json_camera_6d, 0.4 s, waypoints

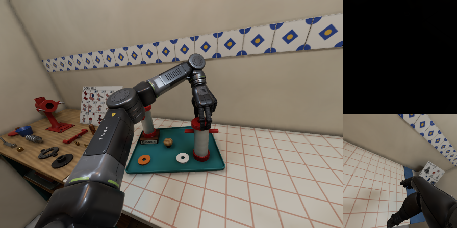R 496 68 105, 11 89 45, 72 -38 58, 96, tips 15 -12 123, 21 106 124, 4 106 125, -13 107 122, -28 104 102. L 114 29 496, 11 88 45, -16 -43 89, 72, tips 13 -3 124, 24 -90 125, 7 -91 125, -10 -42 56, -22 -42 51. Head 47 21. Camera 1303, -11 -88 -45
{"right": {"position": [0.496, 0.068, 0.105], "rotation": [-0.688, -0.261, 0.677, 0.718, -0.384, 0.581], "gripper": 0.096, "thumb": [0.015, -0.012, 0.123], "index": [0.021, 0.106, 0.124], "middle": [0.004, 0.106, 0.125], "ring": [-0.013, 0.107, 0.122], "little": [-0.028, 0.104, 0.102]}, "left": {"position": [0.114, 0.029, 0.496], "rotation": [-0.981, 0.171, -0.096, -0.162, -0.434, 0.886], "gripper": 0.072, "thumb": [0.013, -0.003, 0.124], "index": [0.024, -0.090, 0.125], "middle": [0.007, -0.091, 0.125], "ring": [-0.010, -0.042, 0.056], "little": [-0.022, -0.042, 0.051]}, "head": [0.813, 0.369]}

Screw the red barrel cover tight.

{"right": {"position": [0.496, 0.068, 0.105], "rotation": [-0.690, -0.260, 0.676, 0.716, -0.384, 0.583], "gripper": 0.096, "thumb": [0.015, -0.012, 0.123], "index": [0.021, 0.106, 0.124], "middle": [0.004, 0.106, 0.125], "ring": [-0.013, 0.107, 0.122], "little": [-0.028, 0.104, 0.102]}, "left": {"position": [0.116, 0.028, 0.497], "rotation": [-0.914, 0.269, -0.305, -0.392, -0.382, 0.837], "gripper": 0.092, "thumb": [0.014, 0.006, 0.124], "index": [0.023, -0.100, 0.125], "middle": [0.006, -0.103, 0.125], "ring": [-0.010, -0.040, 0.061], "little": [-0.021, -0.040, 0.054]}, "head": [0.805, 0.369]}
